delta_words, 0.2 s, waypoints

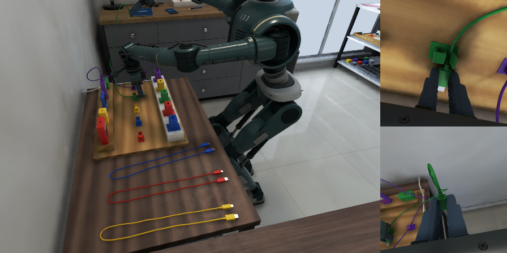R -278 304 1271, -74 64 -19, -25 0 97, 11. L -229 594 1001, 13 99 3, -24 0 97, 15. Base. Camera 614, 0 62 79, 100 0 0

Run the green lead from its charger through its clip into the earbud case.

R right 0 close 11 L right 1 down 3 near 2 tipaway 0 close 15 B500500500
